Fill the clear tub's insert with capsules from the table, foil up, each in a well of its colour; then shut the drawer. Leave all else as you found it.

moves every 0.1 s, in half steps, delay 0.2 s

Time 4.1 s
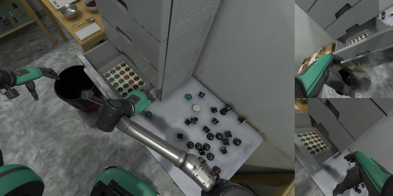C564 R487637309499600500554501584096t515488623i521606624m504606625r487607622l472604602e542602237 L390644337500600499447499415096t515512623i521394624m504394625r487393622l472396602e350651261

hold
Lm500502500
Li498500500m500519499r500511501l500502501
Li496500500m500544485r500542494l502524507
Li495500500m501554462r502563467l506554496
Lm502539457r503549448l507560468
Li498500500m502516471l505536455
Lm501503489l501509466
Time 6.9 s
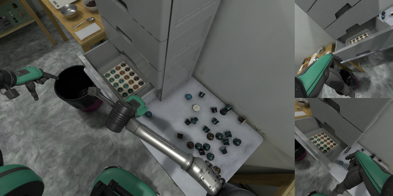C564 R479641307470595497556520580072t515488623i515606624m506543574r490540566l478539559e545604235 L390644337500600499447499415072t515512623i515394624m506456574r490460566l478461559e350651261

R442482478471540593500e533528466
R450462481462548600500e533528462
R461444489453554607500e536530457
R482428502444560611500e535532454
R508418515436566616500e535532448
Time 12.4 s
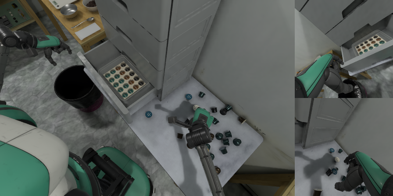C564 R552675307502600509551491586047t515504625i515590625m506543574r490540566l478539559e546622197 L399644377500600499434499425048t515496625i515410625m506456574r490460566l478461559e336648312

R531504482490502503500t500502500i500498500 L584502493500512498500t500499500i500501500
R524504485494502501500t500507499i500494499m500500498r500501498l501501498 L582502493500510498500t500494499i500505499m500500499r500500499l501499499
R513502492t500501500i500498500m500500501r500501500l501500500 L582502493500510498500t500498500i500503500m500500501r500499500l501500500e504434545
R505500497498500500500t500499500m500500501r500500501 L578500493500512498500t500497500m500500501
Rt500499500l500500501 L567500495500510498500t500498500i500503500m500501500
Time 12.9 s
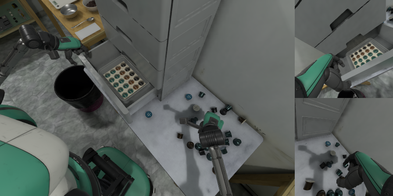C564 R560676302500600501553499585028t515517624i515577625m506543573r490540565l479539558e546621196 L421645375499600500427499432030t515484624i515423625m506456574r490460565l479461559e337637323

Rt500501500 L559500496501506496500t500493499i500508499m500500497r500500498l500499499
L549500497501506496500t500499500i499500500m500500499r500501500l500500501
L539500497500506498500i500497500m500500501l500500501
L522498499m500500502r500500501
L508498499
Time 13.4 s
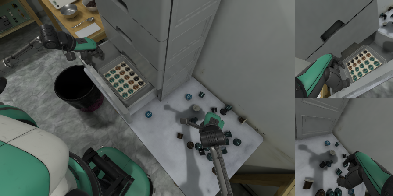C564 R560676302500600500553500585029t515516624i515577626m506543574r490540566l479539559e546621196 L436646374499600500422500437022t515479624i515428625m506457573r490460565l479461559e342627333

Lt500501500
hold
hold
R497506510499494494500
R495512522498488488500
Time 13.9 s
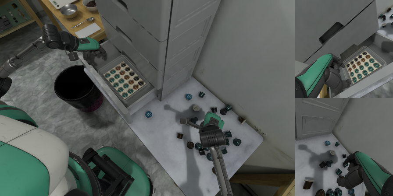C564 R560676302500600500553500585028t515517624i515577626m506543574r490540566l479539559e546621196 L439646374500600500421500438027t515482624i515424625m506457574r490460566l479461560e345629334

R491520533497480481500
R491522539495476477500
R488524541495474475500
R490524541496474473500
R490526541496474473500e500510540
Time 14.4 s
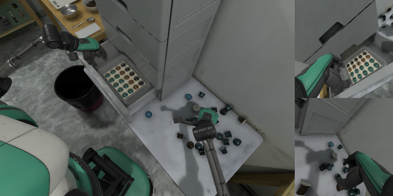C564 R559680309515599498539496592028t515517624i515577626m506543574r490540566l479539559e547624202 L439646374500600500421500438027t515482624i515424625m506457574r490460566l479461560e345629334

R488526541495474475500
R490524541496474473500
R488526541496474473500
R490528541495474475500
R491528539495474475500
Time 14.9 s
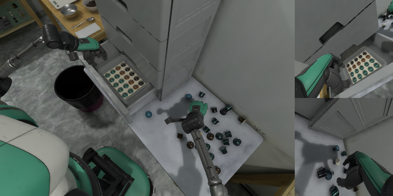C564 R558687320539592499514495599028t515517624i515577626m506543574r490540566l479539559e547627213 L439646374500600500421500438027t515482624i515424625m506457574r490460566l479461560e345630334

R491524535497476475500
R491522533497478477500
R494518525498482484500
R496514518498486488500
R497506510
